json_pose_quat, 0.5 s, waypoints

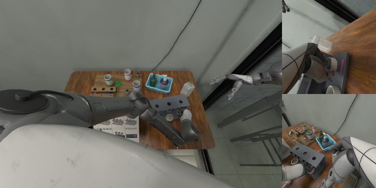R 618 -263 300, -47 33 -82, 68 73 -10, 104, tips 9 -10 133, 25 112 135, 6 113 135, -11 113 131. L 506 -121 63, 29 40 -87, -95 23 -21, 0, tips 17 -43 133, 18 -54 134, 7 -49 67, -11 -46 59. Base. Head 22 58. Camera 119 21 846, 49 20 -85, 37 -93 0
{"right": {"position": [0.618, -0.263, 0.300], "rotation": [0.296, -0.361, -0.882, -0.066], "gripper": 0.104, "thumb": [0.009, -0.010, 0.133], "index": [0.025, 0.112, 0.135], "middle": [0.006, 0.113, 0.135], "ring": [-0.011, 0.113, 0.131]}, "left": {"position": [0.506, -0.121, 0.063], "rotation": [0.248, -0.618, 0.743, 0.065], "gripper": 0.000, "thumb": [0.017, -0.043, 0.133], "index": [0.018, -0.054, 0.134], "middle": [0.007, -0.049, 0.067], "ring": [-0.011, -0.046, 0.059]}, "base": [0.000, 0.000, 0.000], "head": [0.382, 1.014]}

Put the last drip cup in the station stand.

{"right": {"rotation": [0.293, -0.367, -0.881, -0.063], "middle": [0.007, 0.113, 0.135]}, "left": {"position": [0.499, -0.125, 0.062], "rotation": [0.241, -0.622, 0.742, 0.064], "thumb": [0.025, -0.078, 0.114], "index": [0.026, -0.021, 0.113], "middle": [0.007, -0.049, 0.068], "ring": [-0.011, -0.046, 0.060]}, "base": [0.000, 0.000, -0.001]}
